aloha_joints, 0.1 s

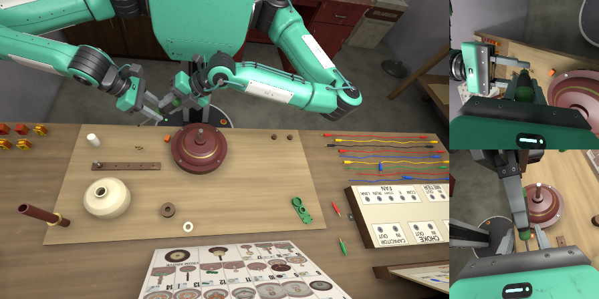R joints 73 64 -72 134 -77 57 -26, 412 -130 167, 0 67 -74, 100 1 1, 44. L joints 81 27 -81 125 79 -54 100, 413 -101 189, 2 -71 -70, -1 70 -71, 29. Torso joints 573. Base. Camera 848 -26 694, -49 16 -86, 6 99 15
[1.420, 0.469, -1.408, 2.183, 1.377, -0.941, 1.745, 0.26, 1.267, 1.125, -1.262, 2.341, -1.346, 1.002, -0.462, 0.40, 0.573, 0.000, 0.000, 0.000]

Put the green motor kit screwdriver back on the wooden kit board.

[1.419, 0.470, -1.407, 2.183, 1.377, -0.941, 1.745, 0.00, 1.266, 1.126, -1.263, 2.340, -1.347, 1.001, -0.462, 0.40, 0.573, 0.000, 0.000, 0.000]
